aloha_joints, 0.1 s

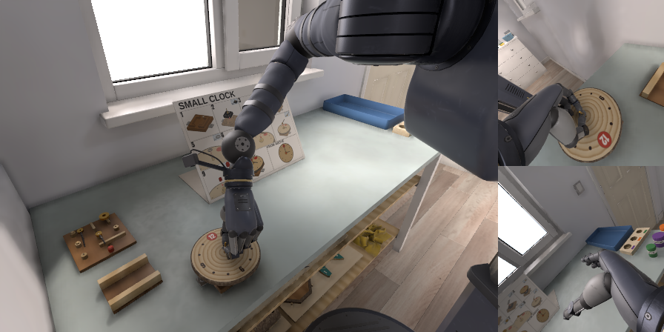R joints -25 32 16 133 66 -38 53, 435 -222 261, 36 88 -30, 92 -39 -3, 96, tips 15 -12 123, 21 106 124, 4 106 125, -13 107 122, -28 104 102. L joints 83 -5 141 123 -97 -31 95, 121 431 46, -3 22 -97, 99 17 1, 2, tips 17 -33 107, 19 -57 107, 6 -44 67, -10 -41 59, -22 -40 54. Torso joints 742. Base. Camera -274 444 497, 84 -13 -52, -15 -99 0
[1.450, -0.083, 2.469, 2.150, -1.694, -0.533, 1.665, 0.02, 0.017, -0.033, 0.107, 0.019, -0.057, 0.107, 0.006, -0.044, 0.067, -0.010, -0.041, 0.059, -0.022, -0.040, 0.054, -0.434, 0.559, 0.282, 2.318, 1.153, -0.666, 0.926, 1.00, 0.015, -0.012, 0.123, 0.021, 0.106, 0.124, 0.004, 0.106, 0.125, -0.013, 0.107, 0.122, -0.028, 0.104, 0.102, 0.742, 0.000, 0.000, 0.000]

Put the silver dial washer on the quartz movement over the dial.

[1.468, -0.065, 2.482, 2.148, -1.725, -0.510, 1.685, 0.00, 0.018, -0.036, 0.105, 0.019, -0.054, 0.106, 0.006, -0.044, 0.066, -0.010, -0.041, 0.060, -0.021, -0.040, 0.054, -0.432, 0.559, 0.283, 2.320, 1.151, -0.669, 0.930, 1.00, 0.015, -0.012, 0.123, 0.021, 0.106, 0.124, 0.004, 0.106, 0.125, -0.013, 0.107, 0.122, -0.028, 0.104, 0.102, 0.741, 0.000, 0.000, 0.000]
